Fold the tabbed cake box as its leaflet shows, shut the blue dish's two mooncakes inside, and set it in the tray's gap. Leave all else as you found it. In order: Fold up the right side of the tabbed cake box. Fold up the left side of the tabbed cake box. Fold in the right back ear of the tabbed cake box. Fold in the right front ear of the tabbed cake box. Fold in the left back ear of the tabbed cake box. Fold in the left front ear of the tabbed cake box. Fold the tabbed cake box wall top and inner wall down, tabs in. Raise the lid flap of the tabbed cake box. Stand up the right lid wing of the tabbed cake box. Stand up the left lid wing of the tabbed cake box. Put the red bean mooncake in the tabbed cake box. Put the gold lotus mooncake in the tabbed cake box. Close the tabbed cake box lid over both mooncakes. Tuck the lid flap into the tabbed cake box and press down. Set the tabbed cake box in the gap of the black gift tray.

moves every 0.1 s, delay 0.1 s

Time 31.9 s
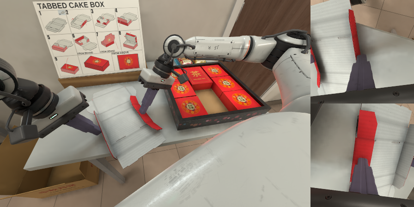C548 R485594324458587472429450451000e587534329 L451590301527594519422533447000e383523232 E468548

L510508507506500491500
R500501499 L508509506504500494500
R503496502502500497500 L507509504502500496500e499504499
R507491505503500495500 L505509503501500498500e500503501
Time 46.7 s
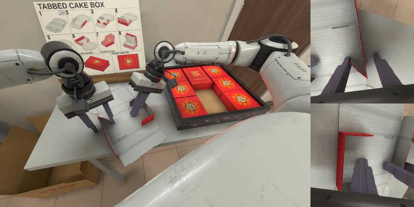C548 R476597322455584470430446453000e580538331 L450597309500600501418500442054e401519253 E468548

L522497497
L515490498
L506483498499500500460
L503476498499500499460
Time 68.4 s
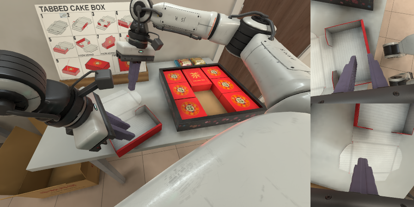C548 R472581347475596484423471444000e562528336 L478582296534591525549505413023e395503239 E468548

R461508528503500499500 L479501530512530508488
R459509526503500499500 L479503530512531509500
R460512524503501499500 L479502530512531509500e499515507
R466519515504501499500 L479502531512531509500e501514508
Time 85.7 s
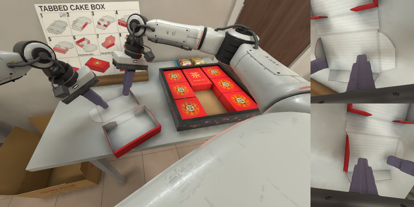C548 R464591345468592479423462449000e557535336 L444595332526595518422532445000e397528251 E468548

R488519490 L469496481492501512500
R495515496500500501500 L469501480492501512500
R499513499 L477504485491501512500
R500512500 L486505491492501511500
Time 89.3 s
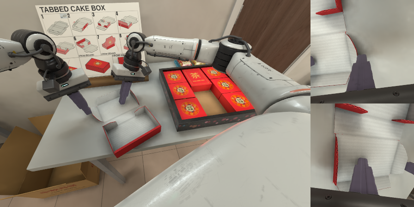C548 R459599342464591477425457450000e556541337 L430594325506600504417507444000e399521253 E468548

L513503509507500489500
L513501509505500493500
L512503508
L512505508499500501500
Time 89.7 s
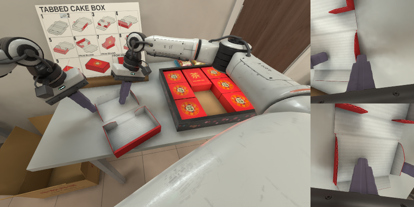C548 R459599342464590477425457450000e556541336 L435595328521597515420526446000e394525248 E468548

L510508507496500505500
L508509505495500507500
L505510504495500507500
L504511503495501507500
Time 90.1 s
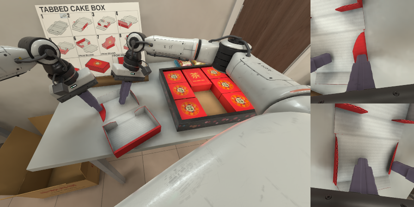C548 R459599342464590477425457450000e555541336 L439597331515598511419518445000e401525254 E468548

hold
L501503501499500501500
hold
hold
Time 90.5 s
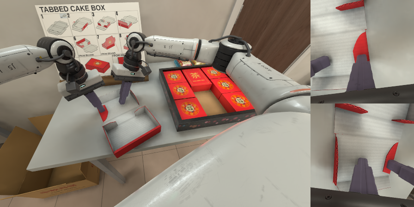C548 R459599342464590477425457450000e556541336 L440600331508599506417510445000e406525259 E468548

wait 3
L500501500500500499500
L499493500502500496500
L499484500504500493500
L499478500507500490500e479494482
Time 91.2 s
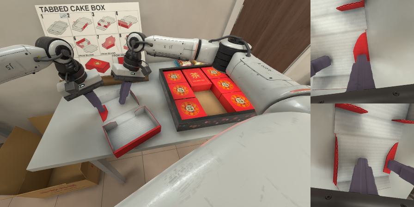C548 R459599342464590477425457450000e555541336 L440598331511599507418513445000e404525257 E468548

L499477500508500489500e478494480
L499486501505500492500
L500496501501500497500
hold
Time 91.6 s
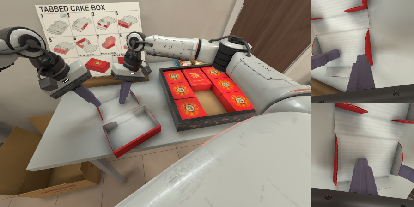C548 R459599342464590477425457450000e556541336 L440589331524596517421529447000e396523250 E468548

hold
hold
hold
L499501501
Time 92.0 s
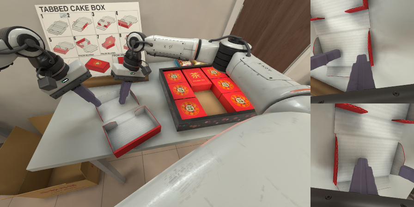C548 R459599342464590477425457450000e555541336 L440589331524596517421529447000e396523250 E468548

L498501500
L499501500
hold
hold
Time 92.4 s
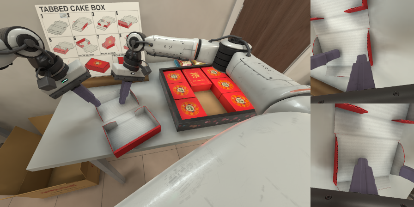C548 R459599342464590477425457450000e555541336 L440589331524596516421529447000e396523250 E468548

R500502499 L495488493
R500493500 L492476484499498499510
R502478504 L496477475497491497507
R507464510 L505486469495482494508
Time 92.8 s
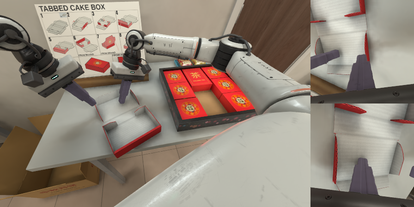C548 R460597342465591476424458450000e555540336 L438583326525596516423530444000e394520246 E468548

R518463519502502499500 L511494466493476492500
R528468525504504497500 L514499466492474490500
R537477528505505497500e522483498 L515501466492473490503
R541487529505505497500e527488496 L514501466491472490504e487495475
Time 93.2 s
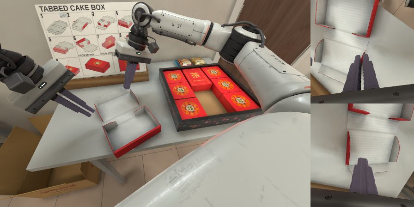C548 R469582351466592482422462451000e559533336 L443580311531594517452531418008e386518236 E468548

R544494530505505496500 L515501466491473490500e488495474
R544498531505505496510 L515501466491473490500e489496474
R544499531505505497508 L514502465491472490500e490497473
R544499530505505497519 L514501466492472490505e491497472
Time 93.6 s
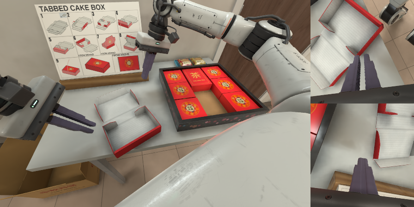C548 R488579364470595491416469455000e571530334 L450581296536591520495523403010e381516224 E468548

R545500530505505496500 L513501469492473490500e493498474
R544499530505505496529 L512501473491473490500e494498476
R544499530505505497500 L509501478491473490500e496498479
R544499530505505497537 L506500485492475491500
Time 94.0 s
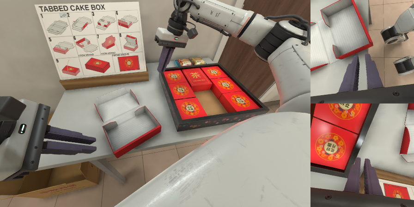C548 R508578378474596501412476460020e581529331 L455581283541588525538509408015e377514212 E468548

R544499531505505496500 L503500492495484494500
R544499531505505496513 L501501498498495498503
R544499530505506496500
R544499530505506497514
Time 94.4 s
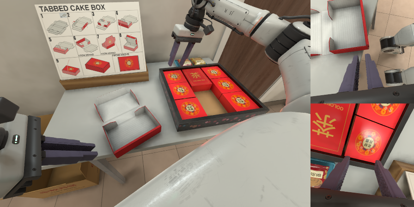C548 R528578391479597509408483465059e587529328 L456581280541587528556500417015e377514207 E468548

R544499530505505497500 L500500500500500500500
R542500532506505496507 L500500500500500500503
R536503537506505496500
R527506541505505496500
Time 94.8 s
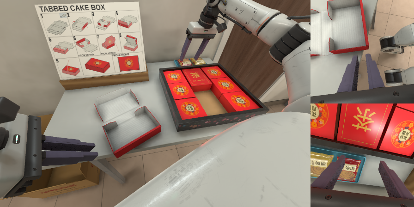C548 R547578406485597518405490472080e590529327 L456581280541587528555500417018e377514207 E468548

R507510540505505496500 L500500500
R490513536506505496500
R484512529506505497500
R487508521506505497500
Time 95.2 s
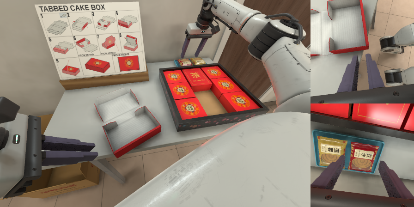C548 R549582422491596526402497478080e577529332 L456581280541587528555500417018e377514207 E468548

R492504511
hold
hold
hold
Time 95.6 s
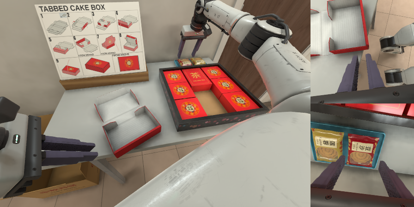C548 R546584426494595530402500482080e571529334 L456581280541587528555500417018e377514207 E468548

hold
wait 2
R500499499 L500499500
hold
hold
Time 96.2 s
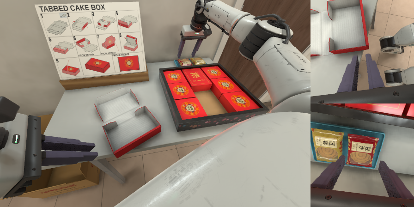C548 R546584426494595530402500482080e572530334 L456581280541587528555500417018e377514207 E468548

hold
R502500503e496493500
R504501505e493492501
R503507504
R501516502500499500500
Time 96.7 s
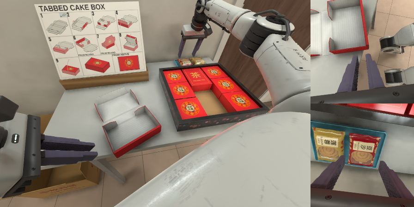C548 R547583427494595530402500482080e570527334 L456581280541587528555500417018e377514207 E468548

R501520501
R500519500
R500515500
R500512500
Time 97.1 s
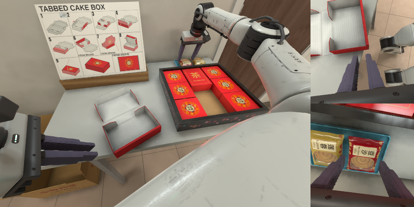C548 R547591427494595530402500481080e571531334 L456581280541587528555500417018e377514207 E468548

R500509500
R500506500
hold
hold
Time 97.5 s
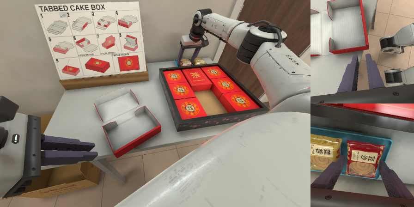C548 R547595427494595530402500481080e571533334 L456581280541587528555500417018e377514207 E468548

R500500500500500500497
hold
hold
R500500500500500500497
hold
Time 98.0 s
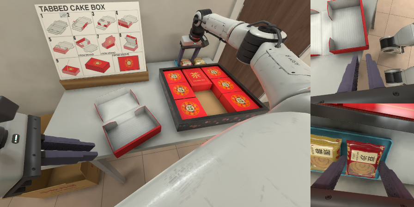C548 R547596427494595530402500481077e571533334 L456581280541587528555500417018e377514207 E468548

R500500500500500500497
hold
R500500500500500500497
hold
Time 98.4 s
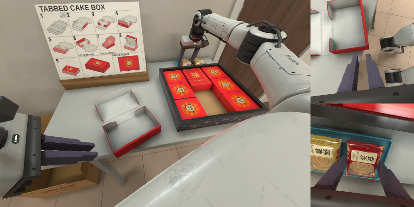C548 R547596427494595530402500481072e571533334 L456581280541587528555500417018e377514207 E468548

R500500500500500500497
hold
hold
hold
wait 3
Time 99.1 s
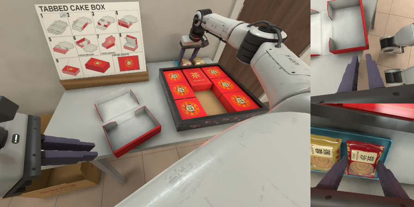C548 R547595427494595530402500481068e571533334 L456581280541587528555500417018e377514207 E468548

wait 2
R500489500
R499477499
R496464495
R493459489
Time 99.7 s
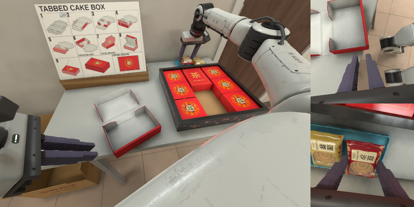C548 R547589427494595530402500481068e571531334 L456581280541587528555500417018e377514207 E468548

R486471477500499500500
R479488466500498500500
R476497460500497500500
R474499457499496500500
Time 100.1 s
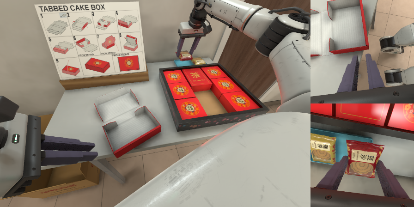C548 R540578415494595531402500479068e580526331 L456581280541587528555500417018e377514207 E468548

R472500456499496500500
R472501456499496500500e513497493
R472500456499495501500
R472500456499495501500
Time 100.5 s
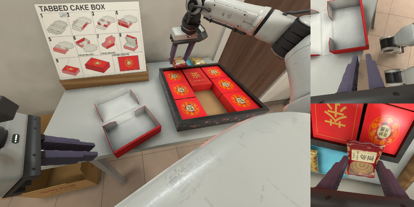C548 R528578396492595531404501473068e589525327 L456581280542587528555500417018e377514207 E468548

R472501456499496500500
R473501456499496500500
R472500457499495501500
R473500457499495501500
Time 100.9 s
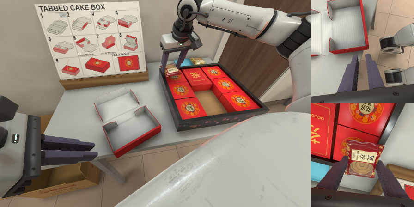C548 R516578377490595530406501467068e591525326 L456581280541587528555500417018e377514207 E468548

R473501456499495500500
R472500456499496500500e486493506
R472500457499496500500e483492507
R473500457499495500500e481492507
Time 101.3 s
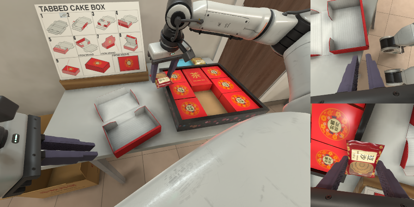C548 R504578358488595529408500461068e587524328 L456581280541587528555500417018e377514207 E468548

R473500457499495500500
R473499457499496500500
R473499456499496500500
R473500456499495501500
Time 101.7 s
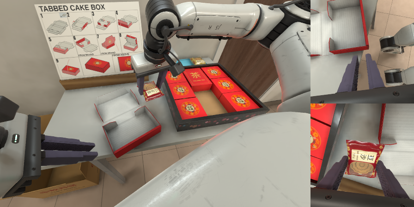C548 R492578338486595528411501455068e577520331 L456581280541587528555500417018e377514207 E468548

R473500457500495501500
R473500457500496500500e461488504
R473500457499496500500e456487500
R473500457499495500500e456489498
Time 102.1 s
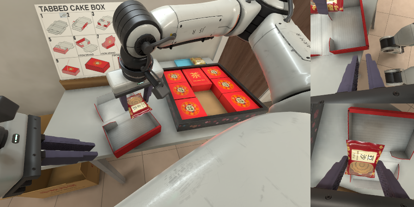C548 R480578319484595527414501449068e560516334 L456581280541587528555500417018e377514207 E468548

R475501460
R478503465499498500500
R485509476499498500500
R493514489
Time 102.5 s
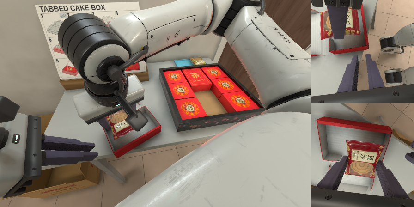C548 R470580302484595526416501445068e541512332 L456581280541587528555500417018e377514207 E468548

R498512497
R499504499500500501500
hold
hold
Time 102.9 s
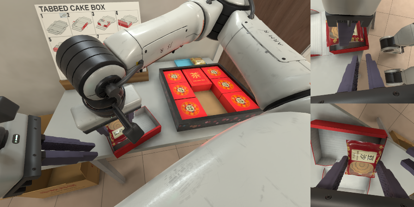C548 R468584301483595526417500445068e537514332 L456581280541587528555500417018e377514207 E468548

hold
hold
hold
hold
hold
hold
hold
hold
hold
hold
hold
R500500500
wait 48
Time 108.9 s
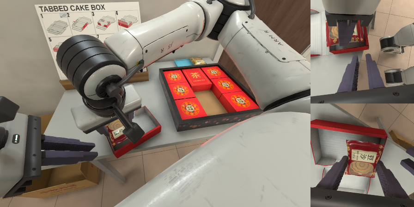C548 R468584301483595526417500445068e537514332 L456581280541587528555500417018e377514207 E468548

hold
hold
hold
hold
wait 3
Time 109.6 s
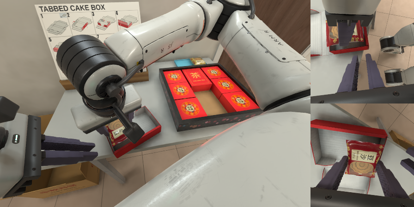C548 R468584301483595526417500445068e537514332 L456581280541587528555500417018e377514207 E468548

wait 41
R500501500
R500506501
R500513502
R500516501
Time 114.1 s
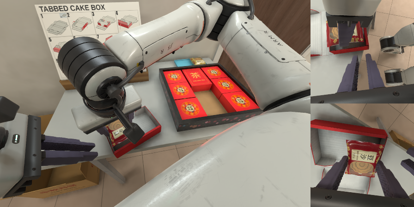C548 R468585301483595526417500445068e537515332 L456581280541587528555500417018e377514207 E468548

R500516500
R500516499
R499515499
R499512499
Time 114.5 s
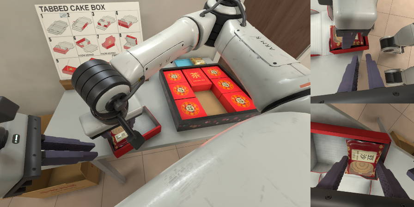C548 R468592301483595526417500445068e536519333 L456581280541587528555500417018e377514207 E468548

R499508499
R499504500
hold
hold
